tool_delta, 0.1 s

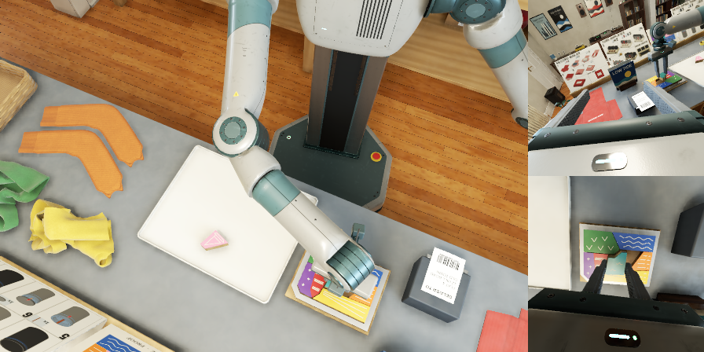R 131 1039 215, 4 99 10, 87 1 -49, 43. L 551 774 314, -57 33 -75, -74 19 65, 128. Base. Camera 1115, -4 90 43, 100 4 0

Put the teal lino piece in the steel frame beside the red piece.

R500501506500502500493 L500500500500500500500 B500500500
